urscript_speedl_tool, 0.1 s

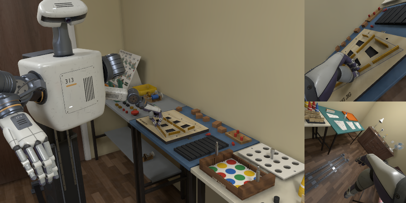R -290 382 634, 0 100 0, 76 0 -65, 96, tips 15 -12 123, 21 106 124, 4 106 125, -13 107 122, -28 104 102. L -9 718 1610, 10 100 2, -95 10 -30, 0, tips 15 -42 124, 24 -54 125, 6 -55 125, -10 -43 56, -22 -42 51. Base. Camera 751, -2 34 94, 100 5 0

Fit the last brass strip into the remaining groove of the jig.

speedl(in_tool([0.000, 0.000, 0.000, 0.00, 0.00, 0.00]), a=5) # right
rq_move(0) # right
set_thumb([0.000, 0.000, 0.000]) # right
set_index([0.000, 0.000, 0.000]) # right
set_middle([0.000, 0.000, 0.000]) # right
set_ring([0.000, 0.000, 0.000]) # right
set_little([0.000, 0.000, 0.000]) # right
speedl(in_tool([0.001, 0.010, -0.001, 0.00, 0.00, 0.00]), a=5) # left
rq_move(255) # left
set_thumb([-0.010, 0.151, 0.060]) # left
set_index([0.020, -0.091, 0.030]) # left
set_middle([0.010, -0.081, 0.040]) # left
set_ring([0.000, 0.000, 0.000]) # left
set_little([0.000, 0.000, 0.000]) # left
set_base([0.000, 0.000, 0.00])
